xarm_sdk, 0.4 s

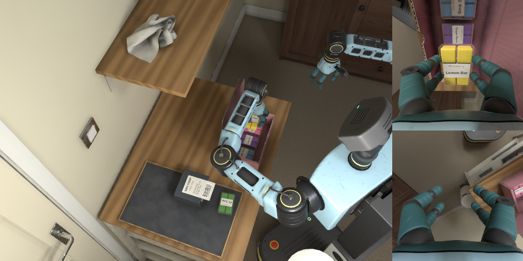R 437 -284 212, 0 0 -100, 0 100 0, 54, tips 19 -35 131, 19 35 131, -19 35 131, -19 -35 131. L 498 30 126, 0 0 -100, 82 58 0, 50, tips 19 32 131, 19 -35 131, -19 -35 131, -19 32 131. Base. Camera -135 630 1517, 45 -23 -86, -56 -83 -7
right.set_servo_cartesian([437.3, -283.8, 212.2, -180.0, -0.1, 180.0])
right.set_gripper_position(410)
right.move_thumb(18.6, -34.8, 130.7)
right.move_index(18.6, 35.3, 130.9)
right.move_middle(-18.6, 35.1, 130.8)
right.move_ring(-18.6, -35.3, 130.9)
left.set_servo_cartesian([498.2, 30.0, 126.5, -179.9, -0.3, 125.3])
left.set_gripper_position(383)
left.move_thumb(18.7, 31.7, 130.7)
left.move_index(18.6, -34.8, 130.9)
left.move_middle(-18.6, -34.9, 131.3)
left.move_ring(-18.6, 31.8, 130.8)
base.move(0.0, 0.0, 0.0)

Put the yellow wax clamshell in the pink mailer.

right.set_servo_cartesian([437.4, -283.8, 212.2, -180.0, -0.2, 180.0])
right.set_gripper_position(411)
right.move_thumb(18.6, -35.0, 130.7)
right.move_index(18.6, 35.4, 130.8)
right.move_middle(-18.6, 35.4, 130.8)
right.move_ring(-18.6, -35.4, 130.8)
left.set_servo_cartesian([499.3, 29.7, 82.8, -179.8, -0.2, 125.3])
left.set_gripper_position(269)
left.move_thumb(18.7, 18.0, 128.0)
left.move_index(18.6, -13.1, 126.8)
left.move_middle(-18.6, -15.1, 127.4)
left.move_ring(-18.6, 12.1, 126.1)
base.move(0.0, -0.2, 0.0)
